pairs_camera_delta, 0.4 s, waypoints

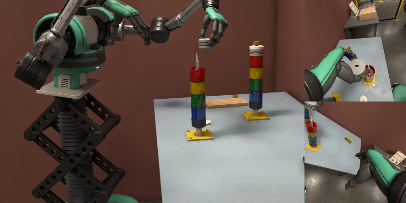R -71 -188 1263, 6 96 27, 97 1 -23, 96, tips 15 -12 123, 21 106 124, 4 106 125, -13 107 122, -28 104 102. L 211 -231 1546, -28 96 8, -48 -21 85, 51, tips 15 -11 125, 24 -78 125, 6 -77 125, -10 -43 56, -22 -41 51. Base. Camera 580, -6 -96 -27

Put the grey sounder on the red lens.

R: position x=+0 y=+0 z=+0 thumb thumb_x=+0 thumb_y=+0 thumb_z=+0 index index_x=+0 index_y=+0 index_z=+0 ring ring_x=+0 ring_y=+0 ring_z=+0 | L: position x=-37 y=+19 z=-18 rotation rx=+0.3 ry=-0.6 rz=+0.1 grip=-14 thumb thumb_x=+1 thumb_y=-21 thumb_z=-3 index index_x=-1 index_y=+11 index_z=-2 middle middle_x=+0 middle_y=+10 middle_z=-3 ring ring_x=+0 ring_y=+1 ring_z=+0 little little_x=+0 little_y=+0 little_z=+0
